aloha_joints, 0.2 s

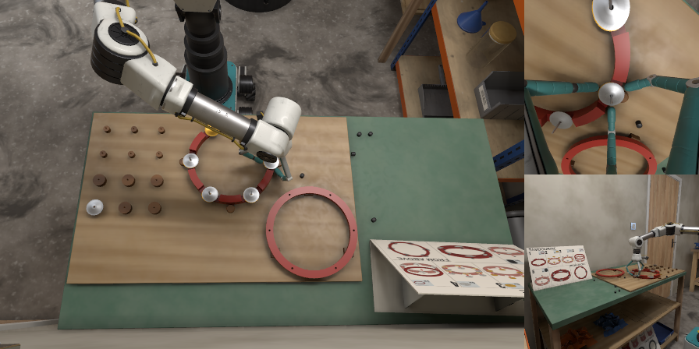R joints 106 -11 -114 65 -71 71 161, 508 234 6, 0 0 -100, 0 100 0, 49, tips 0 -31 170, 27 16 170, -27 15 170. Torso joints 256. Base. Camera 898 151 1020, -33 5 -94, 0 100 6
[1.843, -0.197, -1.996, 1.127, -1.231, 1.234, 2.802, 0.28, 0.000, -0.031, 0.170, 0.027, 0.016, 0.170, -0.027, 0.015, 0.170, 0.256, 0.000, 0.000, 0.000]

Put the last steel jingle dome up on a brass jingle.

[1.888, -0.172, -1.969, 1.158, -1.211, 1.266, 2.803, 0.28, 0.000, -0.031, 0.170, 0.027, 0.015, 0.170, -0.027, 0.016, 0.170, 0.256, 0.000, 0.000, 0.000]
